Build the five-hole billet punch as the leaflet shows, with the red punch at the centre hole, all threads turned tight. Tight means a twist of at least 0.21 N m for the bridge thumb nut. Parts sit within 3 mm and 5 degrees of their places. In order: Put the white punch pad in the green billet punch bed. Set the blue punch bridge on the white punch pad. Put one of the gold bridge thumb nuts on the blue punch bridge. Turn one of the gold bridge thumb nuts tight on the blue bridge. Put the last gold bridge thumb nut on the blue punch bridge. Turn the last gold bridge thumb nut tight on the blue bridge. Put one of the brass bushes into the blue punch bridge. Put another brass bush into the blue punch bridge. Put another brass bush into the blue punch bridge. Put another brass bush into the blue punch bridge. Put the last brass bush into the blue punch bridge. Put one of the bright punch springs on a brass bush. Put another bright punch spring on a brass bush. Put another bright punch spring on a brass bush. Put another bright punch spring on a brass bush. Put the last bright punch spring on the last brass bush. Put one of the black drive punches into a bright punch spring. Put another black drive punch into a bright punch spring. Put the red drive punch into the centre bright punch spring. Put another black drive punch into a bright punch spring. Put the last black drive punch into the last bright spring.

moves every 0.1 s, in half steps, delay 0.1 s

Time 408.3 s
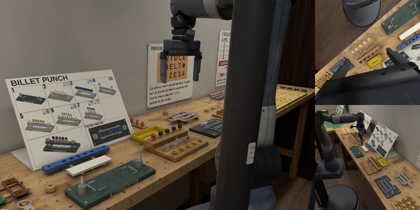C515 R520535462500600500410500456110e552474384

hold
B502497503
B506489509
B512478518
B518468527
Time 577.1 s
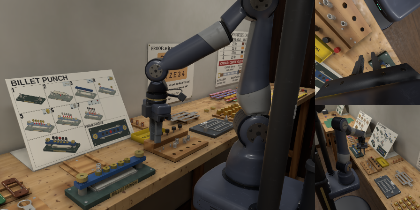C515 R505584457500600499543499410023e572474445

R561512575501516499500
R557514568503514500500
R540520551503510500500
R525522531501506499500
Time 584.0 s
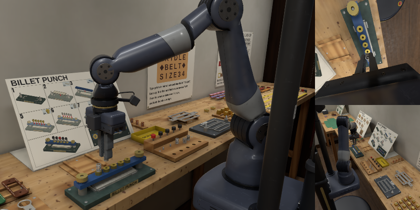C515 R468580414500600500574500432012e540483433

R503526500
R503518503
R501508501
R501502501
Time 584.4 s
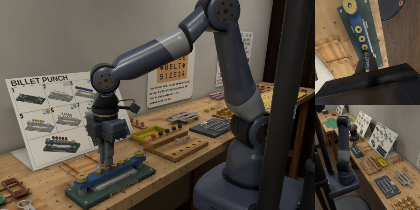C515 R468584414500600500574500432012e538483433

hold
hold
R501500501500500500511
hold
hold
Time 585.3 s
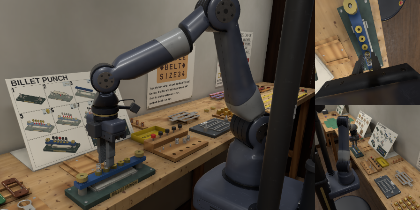C515 R468583414500600500574500432023e539483433

R527464536500514500500
R545474557500520500500
R557492574500524500500
R563506582500528500500
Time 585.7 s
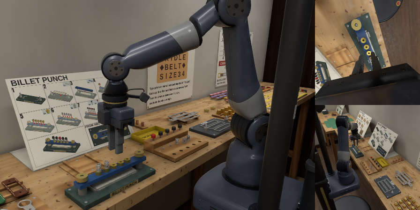C515 R477578425500600500563500423023e550479438

R565510583500530500500
R563510582500528500500
R563512582501528499500
R565512583501530499500
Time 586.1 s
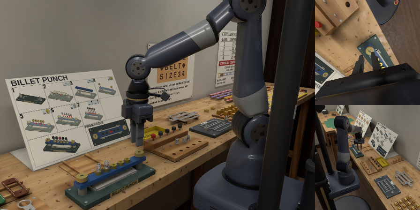C515 R491580443500600499545499411023e561476443

R563512585503530500500
R563512585503528500500
R563512585501528499500
R565510583501530499500
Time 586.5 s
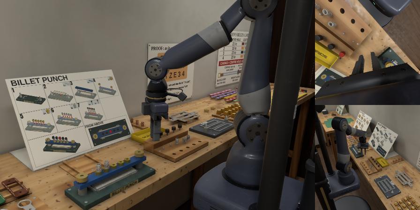C515 R504583461500600500524500403023e570474445

R565510583500530500500
R562512581500528500500
R559514578501526499500
R548518566504522498500
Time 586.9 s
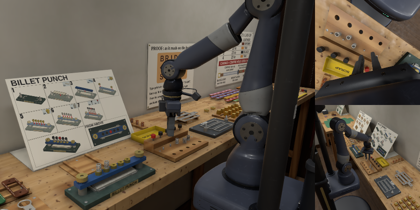C515 R518586478500600499503499400023e574474445

R532522545503514500500
R517518523501508499500
R508508510
hold
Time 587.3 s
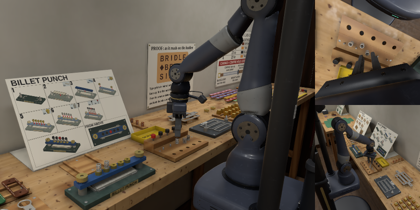C515 R523590484500600500495500400023e573474447

hold
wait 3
R497500500
hold
hold
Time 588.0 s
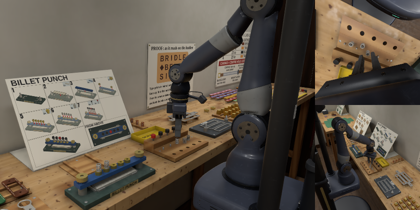C515 R522590484500600500495500400023e572474447

hold
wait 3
R503510500
R503520500
R503524500
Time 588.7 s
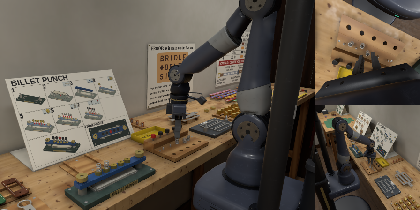C515 R522592484500600500495500400023e571475448

R501522499
R501514499
R501506501
R501502501
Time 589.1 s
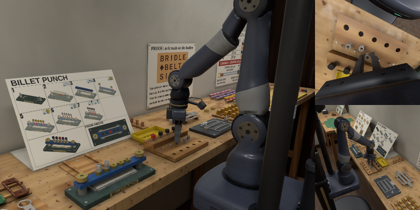C515 R522595484500600500495500400023e568475450

hold
R500500500500498500477
hold
hold
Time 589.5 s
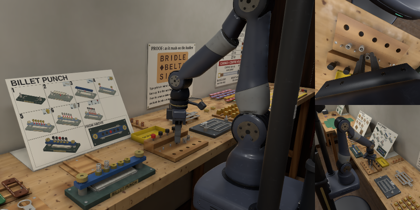C515 R522595484500600500496500400013e568475450

hold
R501496501
R501484501
R498468496
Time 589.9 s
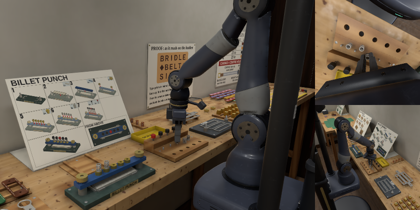C515 R522594484500600500496500400012e569475449

R482456475499492501500
R464452451500482500500
R449464431500474500500
R438476419499468501500
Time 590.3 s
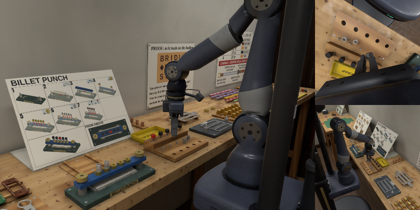C515 R515585474500600501508501400012e574474445

R434486412497466500500
R434488412497466500500
R434486412499466501500
R434486412499466501500
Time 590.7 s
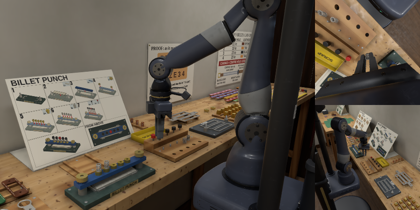C515 R501582456500600501533501405012e569475445

R432486411499466501500
R434488412497468500500
R435488414497468500500
R435488414499466501500
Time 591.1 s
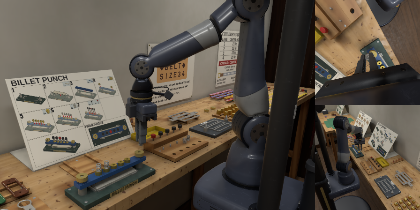C515 R486579437500600500555500416012e558476442

R437488415499466501500
R440492421500470500500
R455504443500478500500
R473514464497486500500
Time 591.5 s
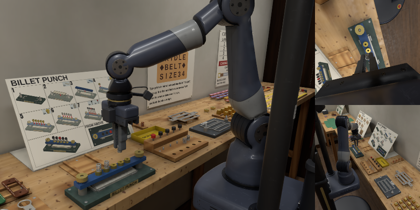C515 R474578421500600501572500430012e547480436

R489510485
R498502496499498501500
hold
hold
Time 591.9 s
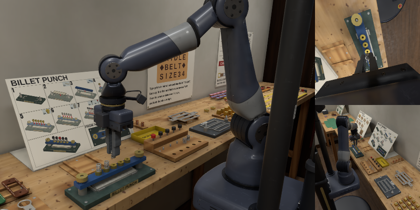C515 R472579418500600500574500432012e545480436

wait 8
R503512503
R503524503
R503526503
R501518501
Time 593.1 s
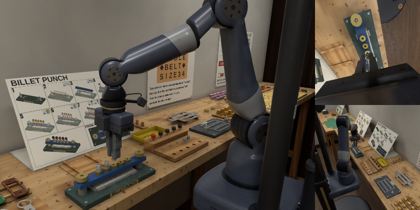C515 R472582419500600500574500432012e543481435

R501508501
R501502501
hold
hold
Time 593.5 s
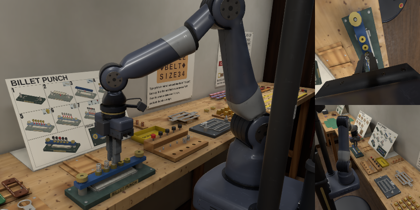C515 R472584419500600500574500432012e542481435

R501500501500500500510
hold
hold
hold
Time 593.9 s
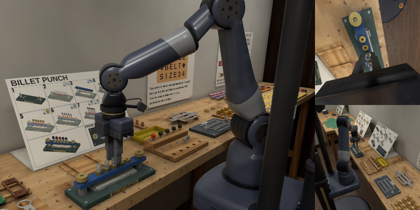C515 R472585419500600500574500432022e542481435

R501496501
R501484501
R504472504
R521466522
R539466544
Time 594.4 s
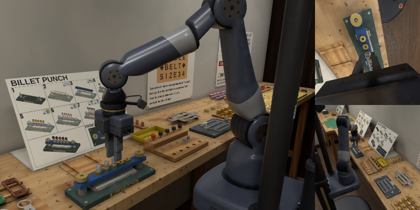C515 R473581420500600500574500432022e546480437

R554482563
R563500576
R567510581
R569512579
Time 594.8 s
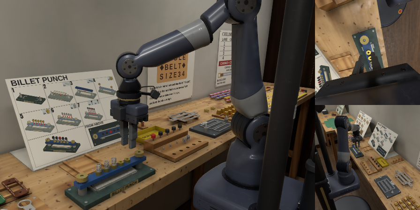C515 R485578434500600499574500432022e559476442

R567512581
R567512581
R567512581
R569510582
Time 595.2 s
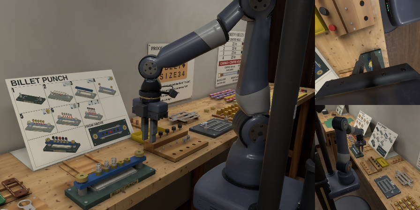C515 R500581451500600499574499432022e570474444

R567510581
R567512581
R567512581504500498500
R567512581
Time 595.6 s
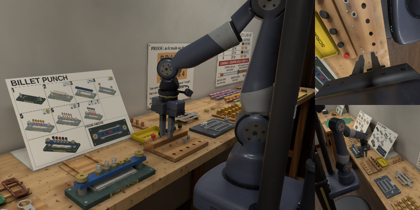C515 R514584468500600499574499432022e578474443

R564514578
R558516572
R542520552
R527522533
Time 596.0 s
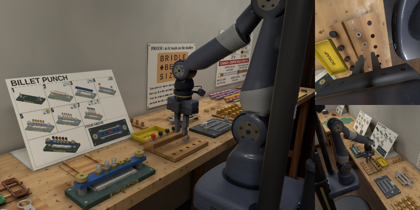C515 R528587483500600500574500432022e577474443

R511514515
R503504506
hold
hold
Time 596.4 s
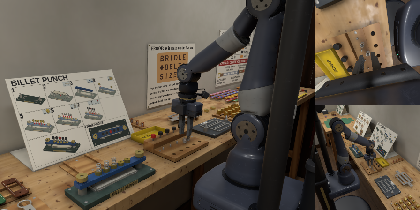C515 R530590486500600500574500432022e576474444

hold
hold
hold
R497500500
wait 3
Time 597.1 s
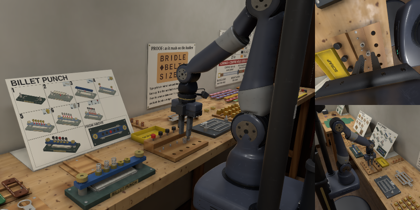C515 R529590486500600500574500432022e576474445

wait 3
R504510498
R506520497
R503524497
R500522500
R500514500499500501500
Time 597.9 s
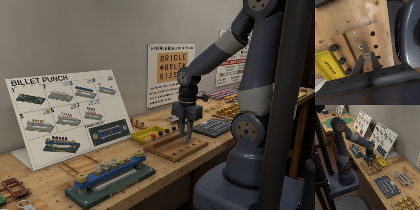C515 R530594485500600500574500432022e573474447

R501506501
hold
hold
R500500500500500500477
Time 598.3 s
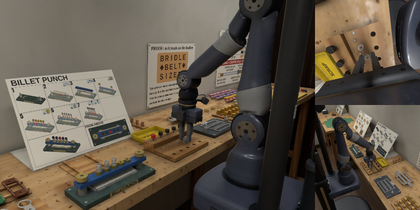C515 R530595485500600500574500432022e572474448

hold
hold
hold
R500496500
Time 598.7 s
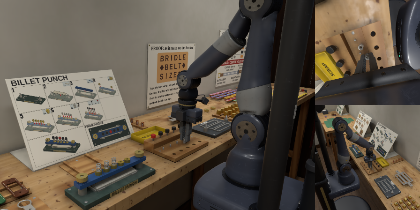C515 R530595485500600500574500432012e572474448

R500484500
R497468497
R482456478
R464452453
